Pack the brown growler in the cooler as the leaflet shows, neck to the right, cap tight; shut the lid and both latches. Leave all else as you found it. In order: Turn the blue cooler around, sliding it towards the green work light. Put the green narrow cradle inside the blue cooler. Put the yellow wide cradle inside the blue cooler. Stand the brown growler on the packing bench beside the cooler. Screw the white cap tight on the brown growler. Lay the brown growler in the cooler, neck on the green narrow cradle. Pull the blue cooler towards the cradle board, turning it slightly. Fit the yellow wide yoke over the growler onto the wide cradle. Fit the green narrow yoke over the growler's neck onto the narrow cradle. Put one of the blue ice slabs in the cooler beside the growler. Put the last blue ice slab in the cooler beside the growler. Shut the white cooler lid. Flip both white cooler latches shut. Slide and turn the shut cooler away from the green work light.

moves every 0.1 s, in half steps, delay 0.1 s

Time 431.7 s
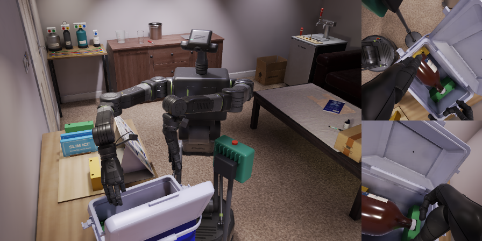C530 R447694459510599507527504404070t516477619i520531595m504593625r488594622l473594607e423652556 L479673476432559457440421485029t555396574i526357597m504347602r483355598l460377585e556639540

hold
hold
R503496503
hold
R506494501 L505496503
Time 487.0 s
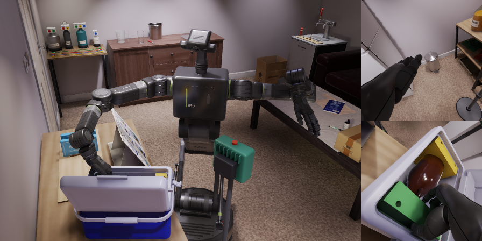C530 R414719497477594476597523497029t516517624i515578626m506545563r490543556l478542551e405660581 L621666528473595488456499590029t555396574i526357597m504347602r483355598l460377585e664662609

Rt500498500i500501500
Rt500498500i500502499
Rt500497500i500502500
Ri500503500
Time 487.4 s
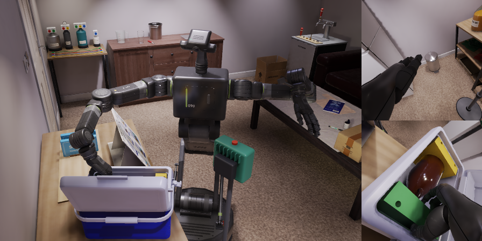C530 R414719497477594476597523497033t516514624i515581625m506545563r490543556l478542551e405660581 L621666528473595488456499590029t555396574i526357597m504347602r483355598l460377585e664662609

Ri500501500
hold
hold
R500496502
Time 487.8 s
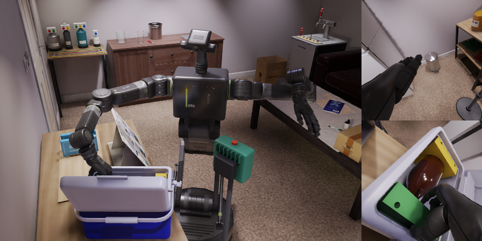C530 R414719497477594476597523497036t516512624i515582625m506545563r490543556l478542551e405660581 L621666528473595488456499590029t555396574i526357597m504347602r483355598l460377585e664662609

R500488502
R500480502
R500472502
R500462502m500499505r500498504l500498504
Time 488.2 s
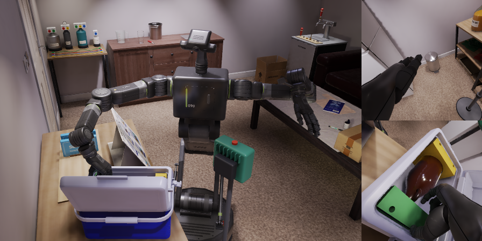C530 R414716497477594476597523497036t516512624i515582625m506545563r490543556l478542551e405658582 L621666528473595488456499590029t555396574i526357597m504347602r483355598l460377585e664662609

R504444501500502502500m500498507l500499503e500470500
R506432500t499499500m500498508r500498507l501498506e502464500
R506434500500500500500m500500506r500499504l500499503
R504454501m500501504r500500504l500500503
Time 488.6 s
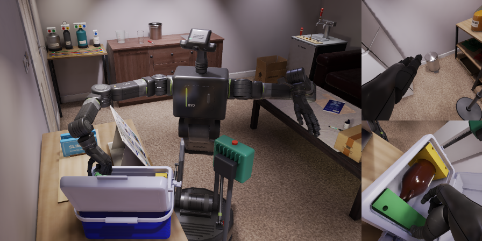C530 R415703497477594475597523497035t515512624i515582625m506543572r490541563l478540556e405653582 L621666528472595488456499590029t555396574i526357597m504347602r483355598l460377585e664662610

R502476500m500501503r500500502l500500502
Rr500500502
Rr500500502
R498498501l501500501
Rr500499501
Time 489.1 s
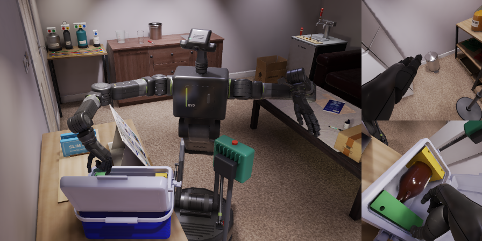C530 R416701497477594476597523497036t515512624i515582625m506544574r490540566l479540559e405652582 L621666528472595488456499590029t555396574i526357597m504347602r483355598l460377585e664662610

hold
Rl500499501
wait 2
Ri500502500m500500501
Rt500495501i502508501m499501512
Rt500486501i504513501m499510532
Rt500481499i507519499m499539546
Rt500482498i506513499m501559537
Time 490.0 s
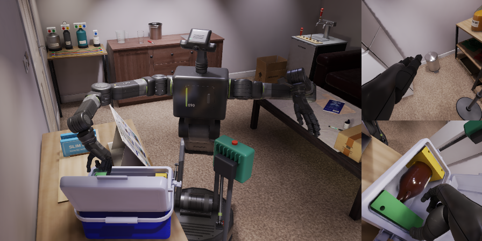C530 R415701497477594476597523497052t515502625i518592627m505547597r490540566l479539560e405652582 L621666528472595488456499590029t555396574i526357597m504347602r483355598l460377585e664662610

Ri504510498m501544519
Rm501525502
Ri501502499m501511499
hold
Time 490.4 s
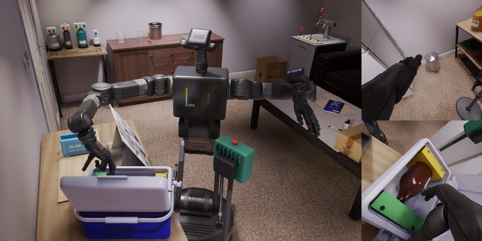C530 R415701497477594476597523497096t515488623i523604625m506602625r490540566l479539560e405652582 L621666528472595488456499590029t555396574i526357597m504347602r483355598l460377585e664662610

R493498513502508500500t500505501i501495500m500493500
R481498534504520499500t500511501i500491500m500488500
R463500565504530499500t500514501i500492499m500488500
R449500597507536498500t500513500m500489500
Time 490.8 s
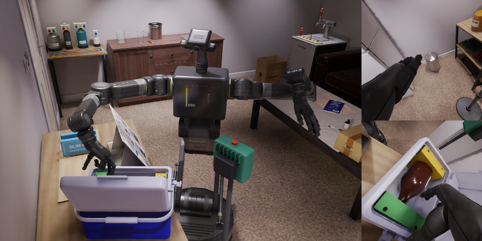C530 R412701504474595481596523486080t515498624i523593626m506594625r490540566l479539560e401652589 L621666528472595488456499590029t555396574i526357597m504347602r483355598l460377585e664662610

R440500615507538498500t500512500i500494499m500488500e448504619
R437500618507536498500t500513500i500489500m500488500e458508619
R438502616505532497500t500506500i500487500m500495500e470514620
R438506616505532495500t500504500i500494500m500495500
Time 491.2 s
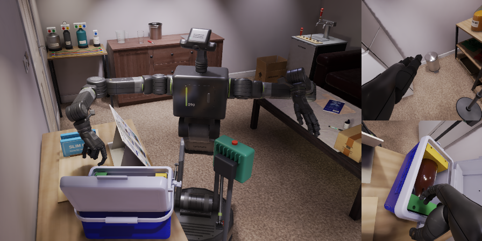C530 R399702528472596491590523463054t515512624i523582625m506581625r490540566l479539560e391654613 L621666528473595488456499590029t555396574i526357597m504347602r483355598l460377585e664662610

R440504615505530495500t500503500i500495500
R440506615507530496500m500497500
R439506613507530496500t500501500i500499500
R439506613507530496500t500506499i500497499m500496499r500501499l500501499
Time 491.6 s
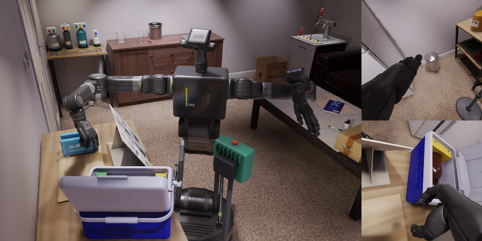C530 R387703552475597501581522445048t515515624i523578625m506578625r490540566l479539560e390659636 L621666528472595487456499590029t555396574i526357597m504347602r483355598l460377585e664662610

R438508614505530497500t500501500i500499500m500499500r500501500l501500500e519532597
R438510614505530497500t500505500i500497500m500497500r500500499l500500499e522534592
R439512613505530495500t500499500i500501500m500502500r500500501l500500501e526532585
R439512611505530495500t500499500e529526575
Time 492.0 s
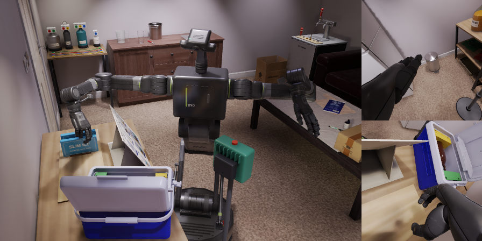C530 R376705573477597507570521432042t515518624i523576625m506575625r490540565l479539559e394665656 L621666529472595487456499590029t555396574i526357597m504347602r483355598l460377585e664662610

R439516613505532495500m500502500e530524569
R439520613503532495500e532522564
R439526613503534495500
R440530609504536493500
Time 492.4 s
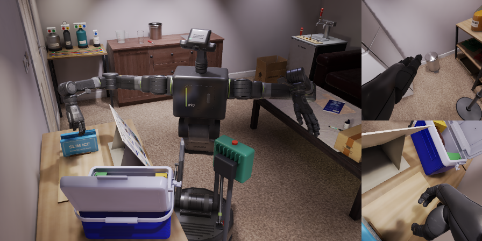C530 R364709597484598514554520418045t515517624i523577625m506578625r490541566l478539560e401670669 L621666529473595487456499590029t555396574i526357597m504347602r483355598l460377585e664662610

R447538596504534493500
R459546574503532495500
R474540545503524497500
R489520518502512499500
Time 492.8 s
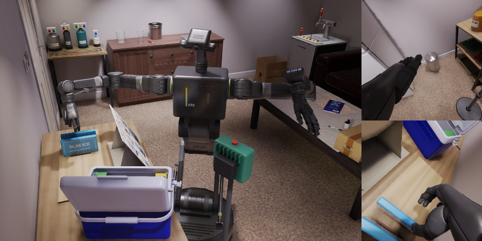C530 R354717616493598519534520408045t515517624i523577625m506578625r490541566l478539560e405671675 L621666529473595487456499590029t555396574i526357597m504347602r483355598l460377585e664662609

hold
hold
hold
hold
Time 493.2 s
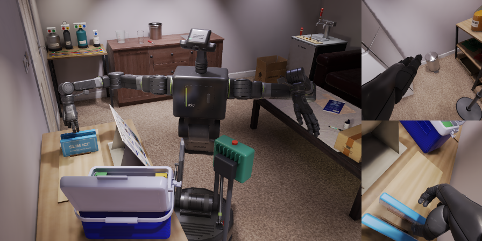C530 R353719617494598519531520407045t515517624i523577625m506578625r490541566l478539560e405671675 L621666528473595487456499590029t555396574i526357597m504347602r483355598l460377585e664662609

hold
R503500497
R503500495
hold
hold
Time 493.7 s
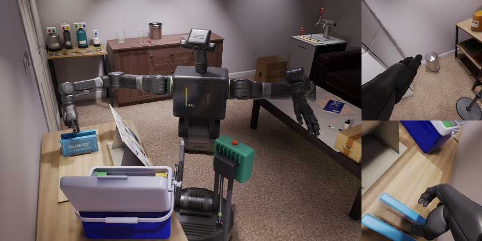C530 R353719616494598519531520407045t515517624i523577625m506578625r490541566l478539560e405671675 L621666529473595487456499590029t555396574i526357597m504347602r483355598l460377585e664662609

R501498496
hold
R500500498
R500516498
R502534500e505514503
R502550500e507520504
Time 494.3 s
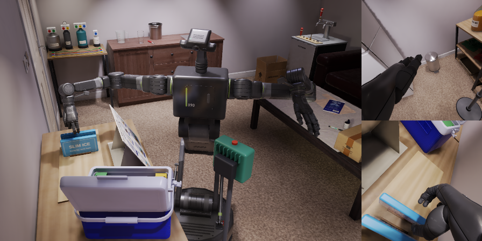C530 R354722616494598520531520407045t515517624i523577625m506578625r490541566l478539560e405672675 L621666528473595487456499590029t555396574i526357597m504347602r483355598l460377585e664662610

R502558500
R500556500
R500546498
R500536498
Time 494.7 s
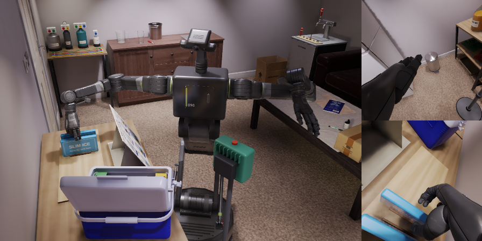C530 R353734617494598519531520407045t515517624i523577625m506578625r490541566l478539560e405675675 L621666529473595487456499590029t555396574i526357597m504347602r483355598l460377585e664662609

R502528499
hold
R500504498
hold
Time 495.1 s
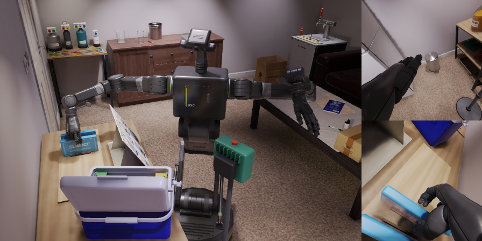C530 R354738617494598519531520407045t515517624i523577625m506578625r490541566l478539560e405676675 L621666529473595487456499590029t555396574i526357597m504347602r483355598l460377585e664662609

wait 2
Rt500506500i500496500m500495500
Rt500511500i500490500m500489500
Rt500512500i500489500m500488500
Rt500510500i500489500m500488500
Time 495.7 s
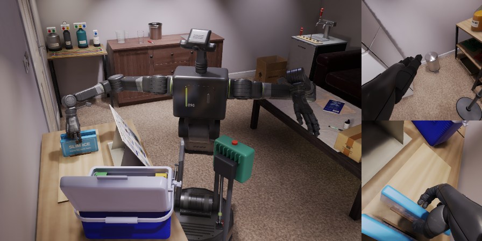C530 R354738617494598519531520407027t515526624i523569625m506568625r490541566l478539560e405676675 L621666529473595487456499590029t555396574i526357597m504347602r483355598l460377585e664662609

Rt500501500i500498500m499500500
Rt501504498i500500499m500499498r500500499l501500499
Rt502516494i499496498m500495496r500500497l501500497
Rt503524491i499490497m500489495
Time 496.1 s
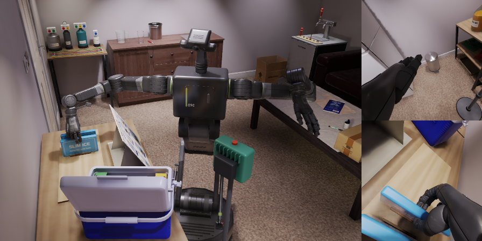C530 R354738617494598519531520407020t515531623i523566624m506566624r490541565l479539559e405676675 L621666528473595487456499590029t555396574i526357597m504347602r483355598l460377585e664662609

Rt502521493i499489497m499489496r500500497l501500497
Rt502521493i499487497m499487496r500500497l500500497
R500490498m499486495
R500480498t502522492i498487496r500500497l500500498
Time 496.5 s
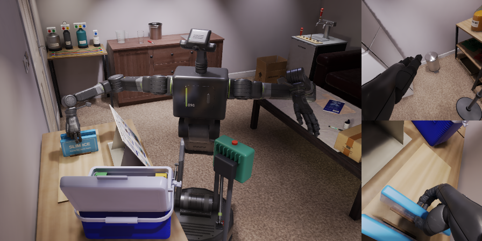C530 R354737617494598519531520407018t515531623i524565625m506565624r490540561l479539555e405676675 L621666528473595487456499590029t555396574i526357597m504347602r483355598l460377585e664662609

R500456498r500500497l500501498
R502428499
R503400497m500487495r500501497l500501498
R503382495e496482499
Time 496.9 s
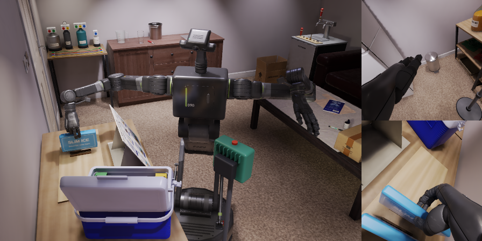C530 R353725617494598519531520407018t515531623i523565625m506564624r490541558l479540553e405673676 L621666529473595487456499590029t555396574i526357597m504347602r483355598l460377585e664662609

R508378485e490478491
R513380472500502500500m499488495r499501499l500501499e487476486
R522384452e481474477
R531390434502504500500e477478468
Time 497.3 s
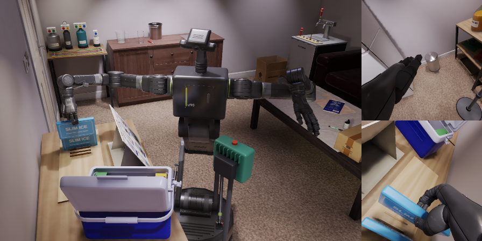C530 R356701612494598519530520407018t515531623i523565625m506564625r490542557l478541551e403668673 L621666529473595487456499590029t555396574i526357597m504347602r483355598l460377585e664662610

R539402419502506500500r500502499e473480458
R546418408500506500500
R550436399500506500500
R554454390500508500500
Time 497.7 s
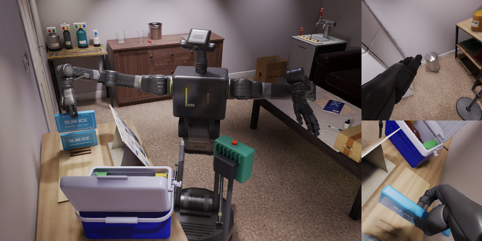C530 R364685595494598520527520406018t515531623i523565625m506564625r490543556l478542551e397664664 L621666528473595487456499590029t555396574i526357597m504347602r483355598l460377585e664662609

R558470385500510500500
R559476381498510500500
R561478379498510500500
R561480379498510500500
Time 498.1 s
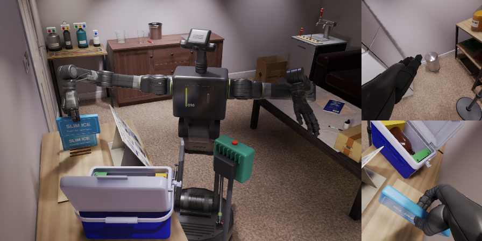C530 R376680571496598520520520404018t515531623i523565625m506564625r490543556l478542551e392660650 L621666528473595487456499590029t555396574i526357597m504347602r483355598l460377585e664662610

R564482382500510500500
R568484385500510500500
R575486389498510500500
R581488390498510500500e501484412
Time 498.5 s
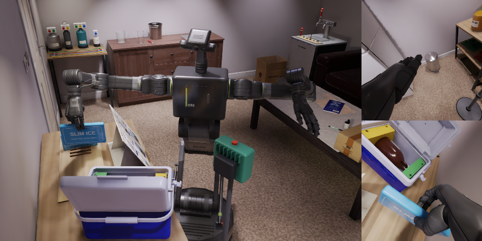C530 R392677545498598520512520403018t515531623i523565625m506564625r490543556l478542551e390657631 L621666528473595487456499590029t555396574i526357597m504347602r483355598l460377585e664662610

R586490396498512500500e508482411
R589494401500512502500e512480410
R593498410500510502500e515484413
R596498421498508500500e520482420
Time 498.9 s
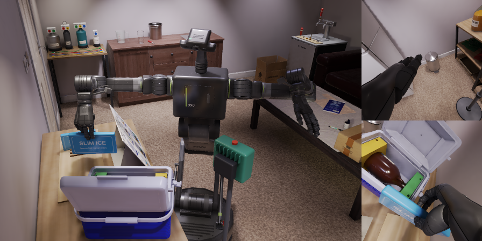C530 R408677528498598520506520402018t515531623i523565625m506564625r490543556l478542551e392653612 L621666528473595488456499590029t555396574i526357597m504347602r483355598l460377585e664662610

R598502436498508500500
R598506452498506500500
R601510467500504500500
R600512478500504500500t501522492
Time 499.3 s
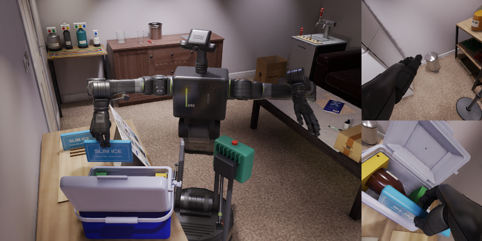C530 R428679517500598519501519402018t515531623i523565625m506564625r490543556l478542551e396651599 L621666528473595488456499590029t555396574i526357597m504347602r483355598l460377585e664662610

R593510482
R580508487498502500500
R554504491
R526500496
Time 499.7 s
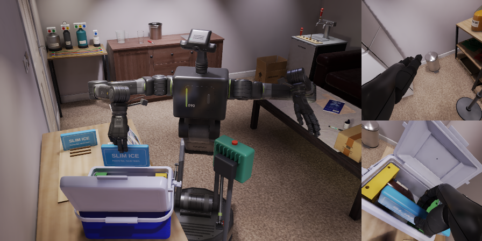C530 R445682514500598519500519402018t515531623i523565625m506564625r490543556l478542551e400651590 L621666528472595488456499590029t555396574i526357597m504347602r483355598l460377585e664662610

hold
hold
hold
hold
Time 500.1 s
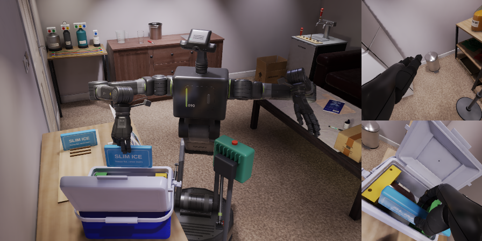C530 R445682514500598519500519402018t515531623i523565625m506564625r490543556l478542551e400651590 L621666528473595488456499590029t555396574i526357597m504347602r483355598l460377585e664662610

hold
R498496501
R497496503
hold
